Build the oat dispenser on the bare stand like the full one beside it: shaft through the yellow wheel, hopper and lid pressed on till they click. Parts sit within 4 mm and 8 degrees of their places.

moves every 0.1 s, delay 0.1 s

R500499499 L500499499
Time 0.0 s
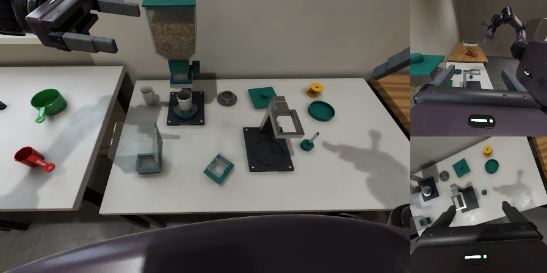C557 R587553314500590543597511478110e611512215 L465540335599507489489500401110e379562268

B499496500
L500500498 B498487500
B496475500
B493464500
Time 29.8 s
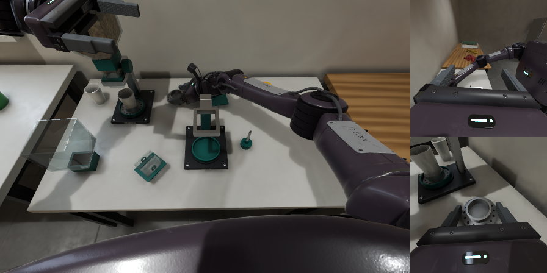C557 R466642397421553531537500593080e561578315 L465540334599507489489500401110e379562267

hold
hold
hold
hold
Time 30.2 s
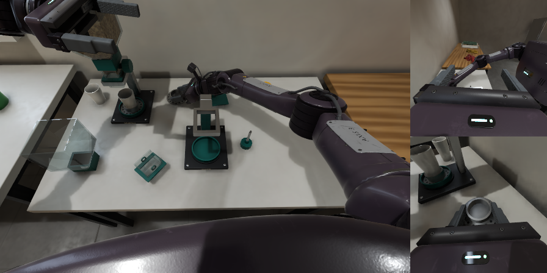C557 R466642397421553531536500593057e560578315 L465540334599507489489500401110e379562267

hold
R501499499500501500495
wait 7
R501493498500500500507
R502486498
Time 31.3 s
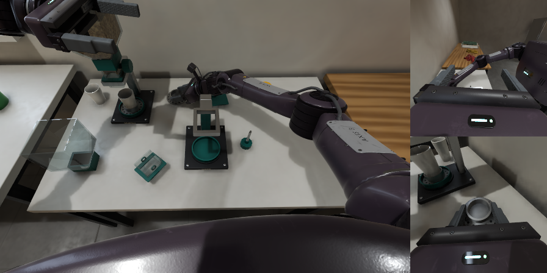C557 R466642397421553531537500593057e560578315 L465540334599507489489500401110e379562267

R508474499502499501500
R518466499503499500500
R531463497503500500500
R540465494503500500500
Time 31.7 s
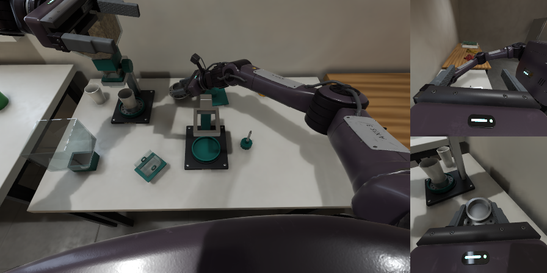C557 R471630397421553532537497593057e568574315 L465540334599507489489500401110e379562267

R544467489504499500500
R545469484504499500500
R544472479503500500500
R543474475503500500500
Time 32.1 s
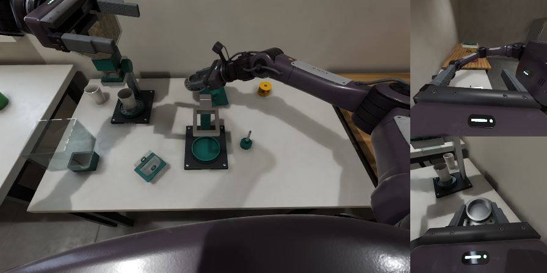C557 R490617392422551536537492593057e589568309 L465540334599507489489500401110e379562267

R541476471503500500500
R539479467502500500500
R536481463501500500500
R534484459501500500500
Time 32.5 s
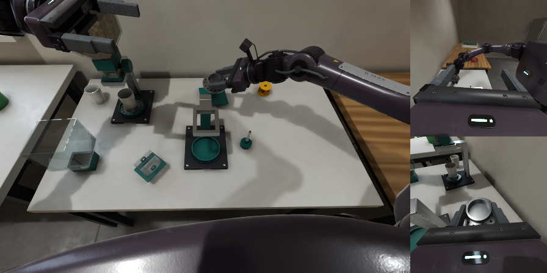C557 R508607379422550538538488592057e608562296 L465540334599507489489500401110e378562267

R530488455500501500500
R525492452
R519498448499502501500
R512505447498502501500
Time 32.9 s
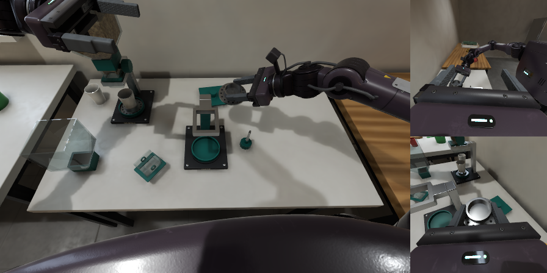C557 R520603359423550540539488591057e622556277 L465540334599507489489500401110e378562267

R503513447497502501500
R494519450496503501500
R485526457496503501500
R477532464496503501500
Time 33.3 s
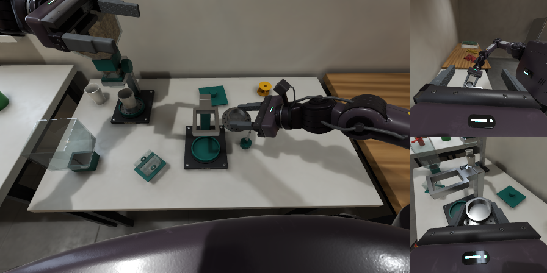C557 R520609338424551541544493590057e627551262 L465540334599507489489500401110e378562268

R469536474496502501500
R465536484497502501500
R465532495497502501500e483529538
R469526502498502500500e481528534
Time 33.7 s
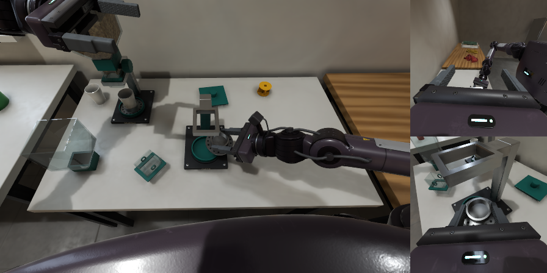C557 R506625328425552541547499588057e624559269 L465540335599507489489500401110e378562268

R478516505e485521523
R488508503e490512513
R495502501
R498501500
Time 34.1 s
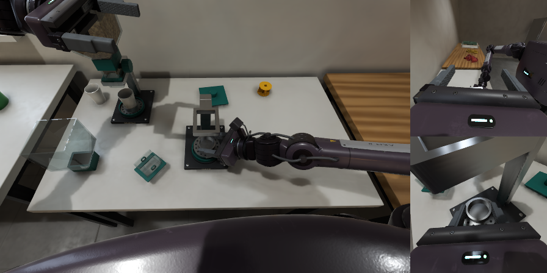C557 R498631330426553541548500588057e618568280 L465540334599507489489500401110e379562267

hold
hold
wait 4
R499499499
hold
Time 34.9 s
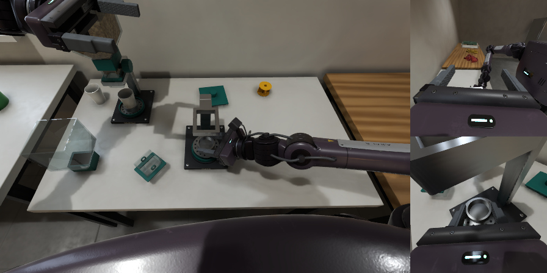C557 R498632330426553541548500588057e618568281 L465540334599507489489500401110e379562267

hold
hold
R501505499499500500500
R501510499
R501512499499501500500
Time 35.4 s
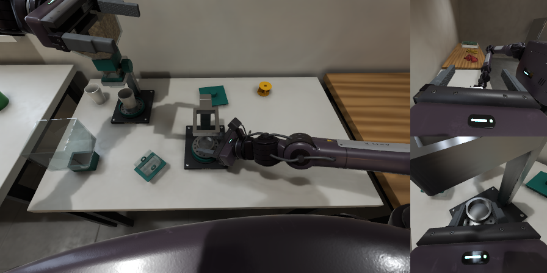C557 R497634330426553541548500588057e617569281 L465540334599507489489500401110e379562267

R500511499
R500506499
R501502499
hold
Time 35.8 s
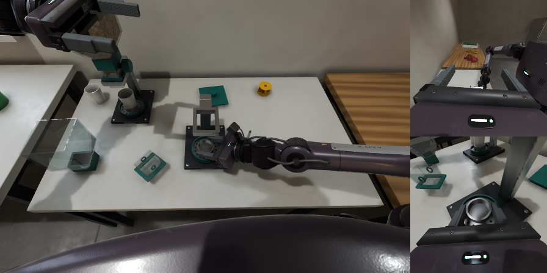C557 R497637330426554541549501587057e616571281 L465540334599507489489500401110e379562267

hold
R500500499500500500511
R500499499
hold
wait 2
